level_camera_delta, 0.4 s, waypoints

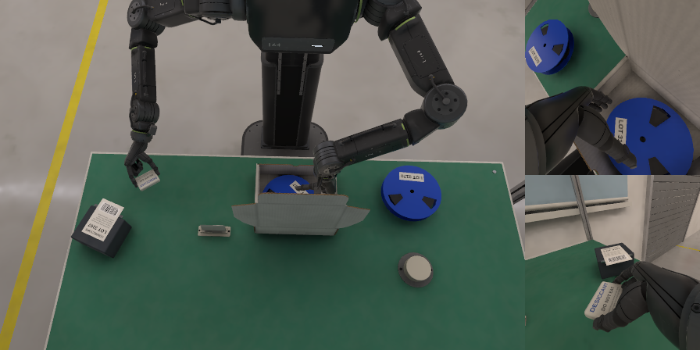R -372 1109 490, 39 69 -61, -84 0 -54, 41, tips 13 3 105, 12 75 107, 5 38 53, -8 35 47, -18 35 43. L 135 1095 432, -57 82 2, -81 -57 10, 81, tips 12 11 103, 18 -90 104, 3 -90 106, -10 -90 102, -24 -88 86. Base. Camera 1194, -1 91 41, 100 1 0

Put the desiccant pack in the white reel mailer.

R511499497500499499485t501531496i503469497m500500501r500500500l500500500 L506484500501500500500t500500500i500499500m500500500r500500500l500500500 B500500500
